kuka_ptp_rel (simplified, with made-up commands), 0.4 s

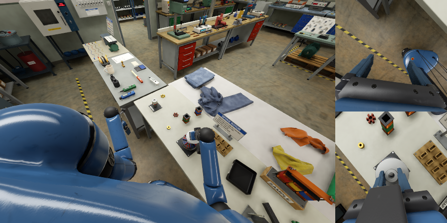R joints -29 5 114 0 -93 -1, 486 6 167, 38 21 -90, 49 -87 1, 35. L joints 47 5 111 0 -112 129, 342 496 130, 5 4 -100, -7 -100 -5, 94. Torso joints 792. Base. Camera 100 31 862, 57 25 -78, 40 -92 0

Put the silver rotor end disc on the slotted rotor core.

R: PTP_REL {A1 -0.86, A2 -0.44, A3 -4.21, A4 -0.39, A5 5.03, A6 0.59}
R: GRIP(25.4)
L: PTP_REL {A1 0.04, A2 0.10, A3 -0.23, A4 0.02, A5 0.07, A6 -0.03}
